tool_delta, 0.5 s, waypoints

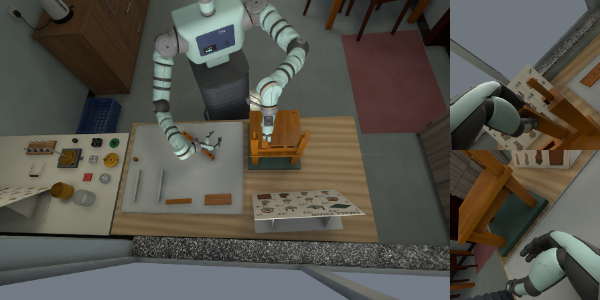R -179 1083 520, 46 16 87, 61 65 -44, 42, tips 12 12 105, 18 67 106, 3 67 105. L 63 873 403, -1 100 -6, -2 6 100, 3, tips 13 -29 104, 18 -45 106, 3 -46 105. Base. Camera 2007, -11 92 37, 99 12 0

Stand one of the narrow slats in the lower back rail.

R500500500500500500501t500499500i500500500m500500500 L500501510500500500497t502488496i499510496m500503499 B500500500
